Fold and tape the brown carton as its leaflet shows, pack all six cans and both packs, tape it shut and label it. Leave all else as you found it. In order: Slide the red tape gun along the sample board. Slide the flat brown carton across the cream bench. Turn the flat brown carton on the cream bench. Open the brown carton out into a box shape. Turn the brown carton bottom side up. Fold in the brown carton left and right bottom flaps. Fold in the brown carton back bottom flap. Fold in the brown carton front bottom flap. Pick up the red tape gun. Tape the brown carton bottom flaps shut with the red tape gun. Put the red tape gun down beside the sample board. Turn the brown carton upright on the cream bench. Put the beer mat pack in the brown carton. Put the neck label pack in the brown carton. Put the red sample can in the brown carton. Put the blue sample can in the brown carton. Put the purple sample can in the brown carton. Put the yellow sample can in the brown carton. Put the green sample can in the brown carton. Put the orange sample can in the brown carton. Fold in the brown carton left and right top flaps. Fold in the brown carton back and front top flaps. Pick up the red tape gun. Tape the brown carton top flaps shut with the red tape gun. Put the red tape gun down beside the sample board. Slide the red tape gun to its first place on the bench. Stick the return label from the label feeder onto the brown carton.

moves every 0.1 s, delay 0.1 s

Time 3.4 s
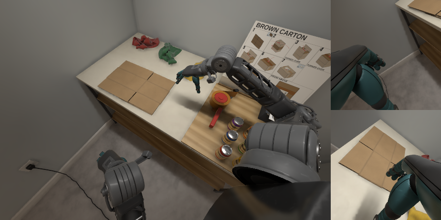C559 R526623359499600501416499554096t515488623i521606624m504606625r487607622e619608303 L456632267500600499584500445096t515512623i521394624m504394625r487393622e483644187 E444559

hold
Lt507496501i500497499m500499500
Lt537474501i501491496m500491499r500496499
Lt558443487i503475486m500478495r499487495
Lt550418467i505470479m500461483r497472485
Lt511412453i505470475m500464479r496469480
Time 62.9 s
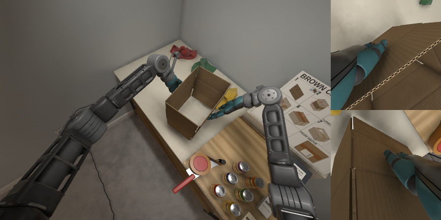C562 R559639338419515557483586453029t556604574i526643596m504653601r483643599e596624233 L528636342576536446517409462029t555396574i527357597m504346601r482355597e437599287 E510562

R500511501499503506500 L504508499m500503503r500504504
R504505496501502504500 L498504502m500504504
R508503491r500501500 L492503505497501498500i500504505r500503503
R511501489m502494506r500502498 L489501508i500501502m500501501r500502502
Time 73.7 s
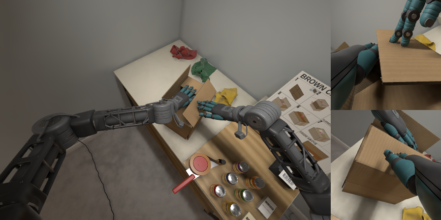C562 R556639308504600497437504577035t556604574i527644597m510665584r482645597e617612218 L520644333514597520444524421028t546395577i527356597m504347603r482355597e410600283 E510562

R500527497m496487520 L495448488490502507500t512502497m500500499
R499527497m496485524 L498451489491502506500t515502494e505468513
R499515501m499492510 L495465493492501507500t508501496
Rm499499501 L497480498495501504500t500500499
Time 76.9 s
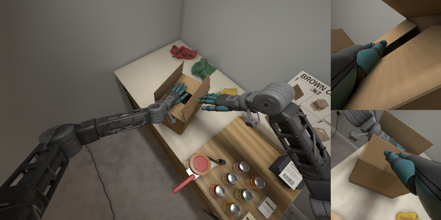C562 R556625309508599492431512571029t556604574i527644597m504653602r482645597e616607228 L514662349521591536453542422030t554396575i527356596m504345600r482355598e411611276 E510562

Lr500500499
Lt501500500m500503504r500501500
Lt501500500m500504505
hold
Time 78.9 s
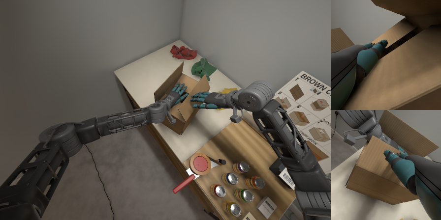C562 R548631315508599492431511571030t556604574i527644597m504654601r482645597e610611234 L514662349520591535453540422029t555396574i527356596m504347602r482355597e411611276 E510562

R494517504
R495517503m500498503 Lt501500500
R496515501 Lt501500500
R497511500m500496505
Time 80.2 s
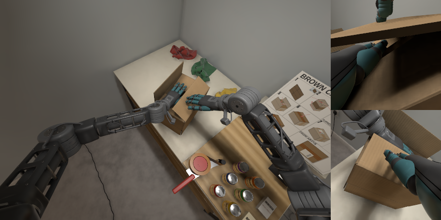C562 R544638317507600494431509572031t556604574i527644597m505656599r482645597e607614233 L513659348521591535453541422029t556396574i527356596m505348603r482355597e408609276 E510562

R500509498m500491510 L488476489496500503500m499502502e484481505
R501509498 L489476486495500503500t499500500m499500500e485480505
R501510498m500490511 L490475485494500503500m500497497e487480506
R501513498m500489511 L492469485493500504500m500497496
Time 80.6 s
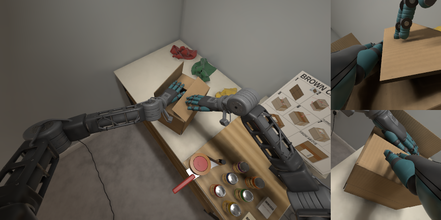C562 R544639317506600495431508572031t556604574i527644597m505657598r482645597e608614232 L508651343517594529452533419028t552396577i527356596m504349605r482355597e402602278 E510562

R501516497495500497500m499488513 L493463487492501504500
R501516498m499488513 L493462489490500506500t504500498m500498497
R501516498m499489512 L494462491488500507500m500497497
R502517498m499489512 L496463491489500507500
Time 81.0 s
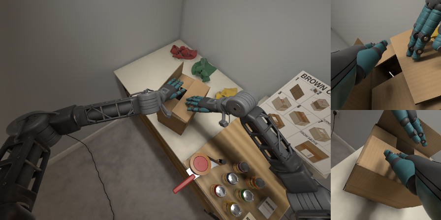C562 R544643317506600494431509571030t556604574i527644597m504654601r482645597e607615232 L504634337509599515450517415029t556396574i527356596m505348604r482355597e401592282 E510562

R501515498m499489511 L496468492490500506500
R502513497 L498478494493500504500m500499498
hold
Rm499486514 Lm500501500
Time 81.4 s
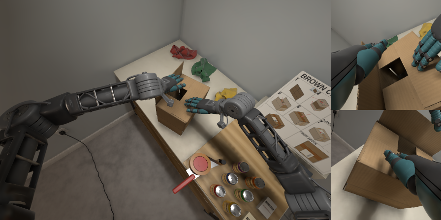C562 R544645318505600496430507571031t556604574i527644597m505656599r482645597e607616231 L503624335503600505449506414030t556396574i527356596m505346601r482355597e402586284 E510562

hold
Rm498485515
Rm498484516
hold
R502509497m498483516 L500501498
Rm498483517
Rm498482517
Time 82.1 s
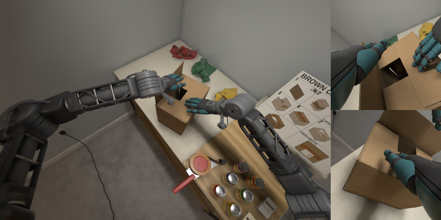C562 R544645318505600496430506571030t556604574i527644597m505655599r482645597e607616230 L503625334503600505449506414029t556396574i527356596m505347602r482355597e402587284 E510562

Rm498482517
Rm498482517
Rm498482517 L498500501499501500500e498496500
Rm498481517 L490497507499508501500e491492498
Rm498481518 L481494515498516503500
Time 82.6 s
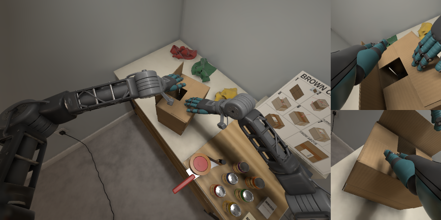C562 R544645318505600496430506571030t556604574i527644597m505654601r482645597e607616230 L501624336502600504443505418029t556396574i527356596m505347602r482355597e401585284 E510562

L472491522497524505500
Rm498481517 L468489527497530505500
Rm498481517 L465487529497532505500
L464488529497532505500
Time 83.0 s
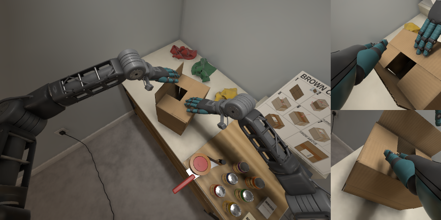C562 R544645318504600497430505571029t556604574i527644597m505653602r482645597e607616230 L489620346496600500418497443029t556396574i527356596m505347602r482355597e396581283 E510562

L466488528496532505500
L468493526496531505500
L475503520498525504500
L483513513499518503500
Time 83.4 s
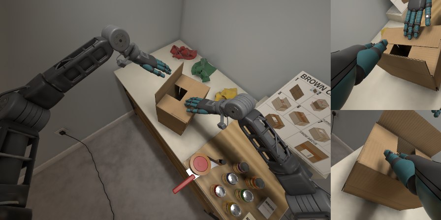C562 R544645318504600497430505571029t556604574i527644597m505653602r482645597e607616230 L476617356491600499402490481029t556396574i527356596m505347602r482355597e402579286 E510562

Rm497481516 L495521502499509503500
L506521495
L515517489500501501500
L518513487
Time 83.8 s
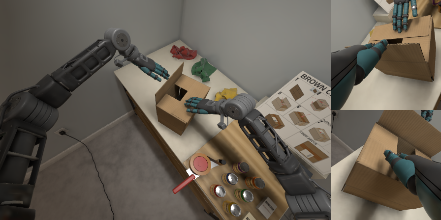C562 R544645318504600497430505571029t556604574i527644597m504652603r482645597e607616230 L478624355489599499401489490030t556396574i528354594m505347602r482355597e405581286 E510562

Rm498482516 L518516486
Rm498483515 L518521486e502505499
Rm498484514 L518526485i498503504
L517528486
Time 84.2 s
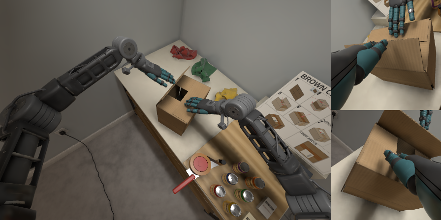C562 R544645318504600497430505571029t556604574i527644597m504652603r482645597e607616230 L485630351491600499401491491032t556396574i530351589m505347602r482355597e405584286 E510562

Rm498484514 L515532487i496505507
Rm498485514 L513534488i495508510
L512532489i497506507m500501502
L507525493i498506506m500501502
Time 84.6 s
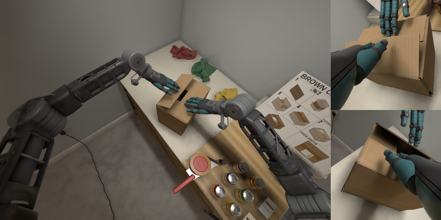C562 R544645318504600497430505571029t556604574i527644597m504653603r482645597e607616230 L490642347490600499401490490030t556396574i525358598m504344599r482355597e407589286 E510562

Rm498485514 L501507497i499505505m501502503
L496489500500500502500i501503503m501504505
L493477500500500499500i501501501
Rm497485514 L492477497500500496500i502500500m502504505
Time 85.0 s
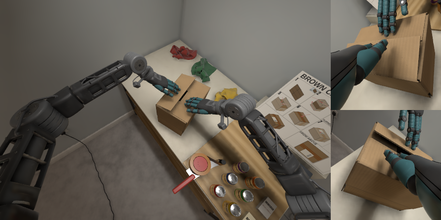C562 R544645318504600497430505571029t556604574i527644597m505653602r482645597e607616230 L489638348491600499401491490028t556396574i525361601m503346601r482355597e406588285 E510562

Rm497485514 L495485488501500490500i502499499e478501491
L501496480501500484500i502498498e472508485
L505506473501500481500t499500501i502498498m500499499e470517479
L507512471501501481500i502498498
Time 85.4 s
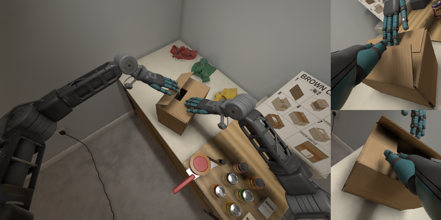C562 R544645318504600497430505571030t556604574i527644597m504654602r482645597e607616230 L490635341511599501401511489027t556396574i526359599m504349604r482355597e396591280 E510562

L507514473501501484500i501498498
Rm498485514 L506514479501500489500m500499498
Rm498485514 L505515486501500494500i499499499r501499499
L504518492m500499499r501499499
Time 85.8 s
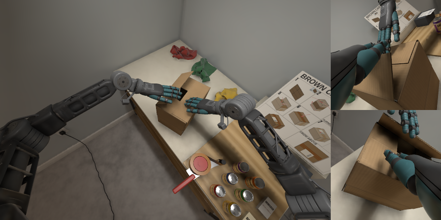C562 R544645318504600497430505571030t556604574i527644597m504654602r482645597e607616230 L493640333527596504404528490029t555396575i527357597m504347602r482353596e390598273 E510562

L504523496
Rm498484514 L504526496
L503528496r499503504
Rm498483515 L502527496m500499499r499504505
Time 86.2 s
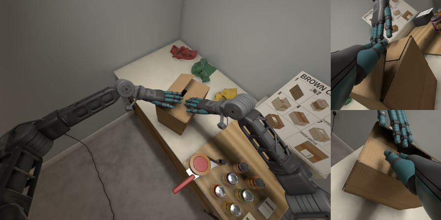C562 R544646318505600496430506571030t556604574i527644597m504655600r482645597e607616230 L495648332529596504405529491030t555396575i527357597m505346601r484350591e391602272 E510562

L501526497r498506506
L500524498m499500499r498507508
L499521498r497507507e504504500
L498519498r497507508
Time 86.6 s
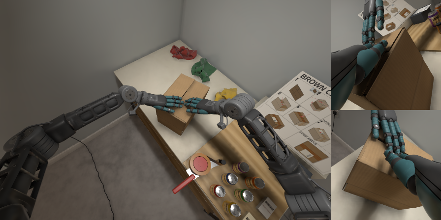C562 R544646318505600496430506571030t556604574i527644597m505655600r482645597e607616230 L497656331530595504405530492033t555396575i527354594m504343597r484350591e393606271 E510562

Rm498482517 L498516498m500503504r496508509
Li500504505m499507509r496509510
Rm497481517 Lt501500500m499508510
Rm497481518 Li500505506m499509511r497509510
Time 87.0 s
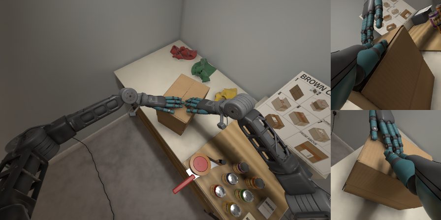C562 R544646318505600496430506571030t556604574i527644597m505654600r482645597e607616230 L497657331532595505406533492033t556396574i527353592m505342595r483352593e393607270 E510562

R503508495 Li500506507m499509511r497509510
R503499495m497481518 Lt502501500m499510512r497509511
R502489493 Lt501501500i500506507m499510512
R499479487494501496500m498482516 L496512498t500500501i500506507m499509511
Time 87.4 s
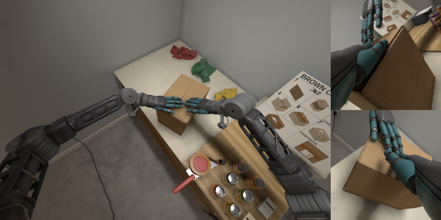C562 R544643317506600495430508571027t556604574i527644597m502648608r482645597e607615231 L497657331533594505406533492033t557396574i527354593m505343597r483353594e393607270 E510562

R494475477495501496500m500484513 Li500506508m498510511r497511512
R487478464495501495500m501492506 Li500506508m498511512r497512513
R482484454494501495500m502511491 Li500508509m499512512r497513513
R479492446493502495500m502516486 Li500509510m499512513
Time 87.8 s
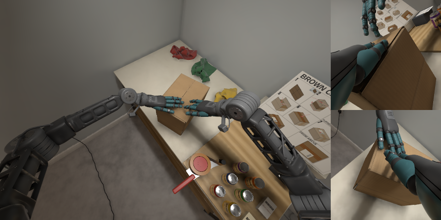C562 R540635304511599488432516571021t556604574i527644597m502636618r482645597e609613231 L497656331534594506406534492032t556397575i527355595m504344599r482354597e393607270 E510562

R478498443493502494500m502515487 Lm499512512r497511511
R478504442492502494500m501508492 Lm499511512r498511510
R478510443491502493500m501505494 Li500508508m499512512
R479516444490502493500
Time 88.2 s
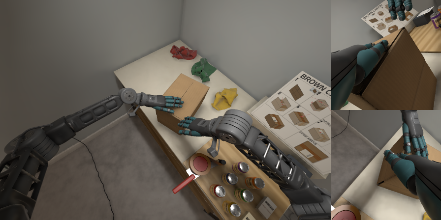C562 R531636281519596478436529571028t555604574i527644597m504651604r482645597e608616229 L497656331534594506407535492030t556397575i526356597m504346601r482356598e393607269 E510562

R480522445490502492500m500502498
R481526446490502492500e493505502
R481529447490502492500e495501506
R483532450490503492500e495500508 Li501507507r499509509
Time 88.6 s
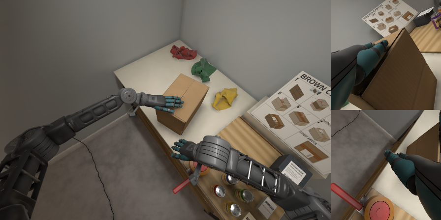C562 R524645258529589465442545568029t555604574i527644597m504654602r482645597e605618229 L497656331534594506407535492030t556396575i526357597m504346601r482356599e393607269 E510562

R483534451490503492500e491503508 Lm500512512
R484537454490502492500e488506506
R486540458490502493500e485512500 Lr499508508
R488539467492502494500
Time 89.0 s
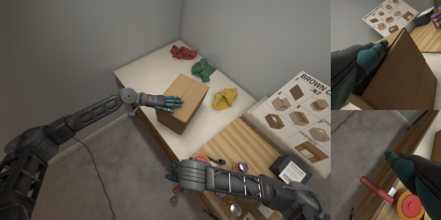C562 R518660240537579452451561563029t555604574i527644597m504653602r482645597e601621231 L497656331534594506407535491030t556396575i527357597m504346602r482356599e393607269 E510562

R492533476494502495500 L497516496
R495519487496501497500 Lr499508508
hold
Li501506507
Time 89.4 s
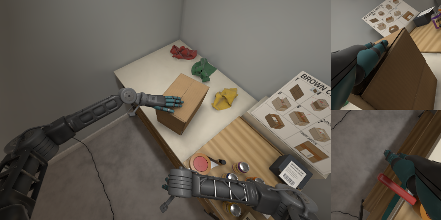C562 R516668233540574447455567559029t555604574i527644597m504653602r482645597e597625230 L497656331534594506407535491030t556396575i527357597m504346601r482356598e393607269 E510562

R500500499 Lr499507507
hold
Lm500513513
hold
R500501498
Lm499514513r499507507
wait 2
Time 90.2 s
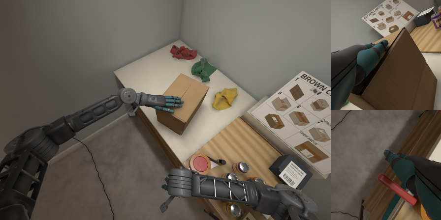C562 R516669233540575447455567560029t555604574i527644597m504653602r482645597e597625229 L497656331534594506407535491030t556396575i527356597m504346601r482356598e393607269 E510562

Ri500497503m500499501 Li501506506r499506506
Rt502498501i499482513m500490509r501496504
Rt506496502i497458515m500466517r502478515
Rt507495503i497449507m500445512r504453516
Rt506494504i498458495m500449501r504444505 Lm499514514
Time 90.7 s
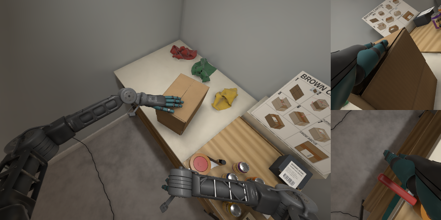C562 R516669233540574447455567560000t560601576i524603613m504619619r484621612e597625230 L497656331534594506407535491030t556397575i527356597m504346601r482356598e393607269 E510562

Rt505495503i499479494m500468495r502458494
Rt503497502i500492497r501479492 Lm499515514r499506506
Ri500497498m500493496
hold
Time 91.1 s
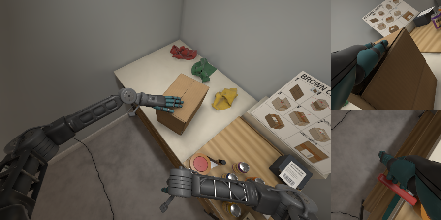C562 R516669233540575447455567560000t565596579i523581606m504586613r487579606e597625230 L497656331534594506407535491030t556397575i527356597m504346601r482356598e393607269 E510562

R500500498i500499499 L499516496 B500500502
R501500497500501500500 L503516496497501508500i500507506r499505506 B500500506
R503500497500502500500 L508516496497503508500 B500500511
R504500496500503500500 L512515496497503509500r499505506 B500500515
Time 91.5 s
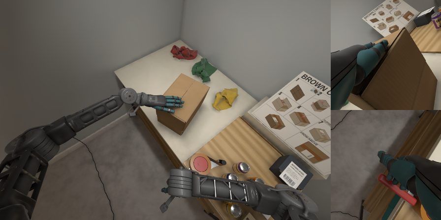C562 R516669233540575447456567560000t565596579i523580605m504584611r487578606e598625229 L499656331535594505407535492030t556396575i527357596m504346601r482355598e394608270 E510562

R505500496500503500500 L512515496497503509500i501506506m499516515r499504505 B500500516
R504501496500503500500 L509515496i501505506 B500500513
L505515496498502508500 B500500508
Lr499505505
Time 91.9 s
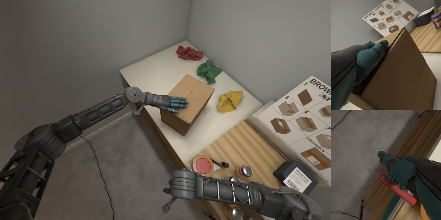C562 R518669232538575445458567562000t565596580i523580605m504584611r487578606e600625227 L504656331535594504406535495030t556396575i527357596m505346601r482355598e398608272 E510562

Li500507508r499506505
Lm499517515r499505504
hold
Lm499517515r499505505
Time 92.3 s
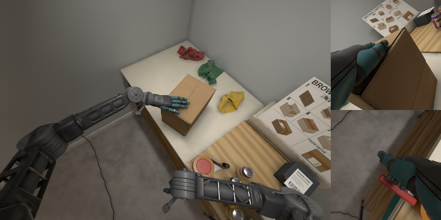C562 R518669232537575445458566562000t565596580i523580605m504584611r487578606e600625227 L505656331535594504406535496030t556397575i527357597m504347601r482356598e399608272 E510562

L497516497r500506505
Lm499517516
Lr500506506
Lr499505505
hold
R499501499 L500501498500500500500i500506506
R497507500 L499502498500500501500
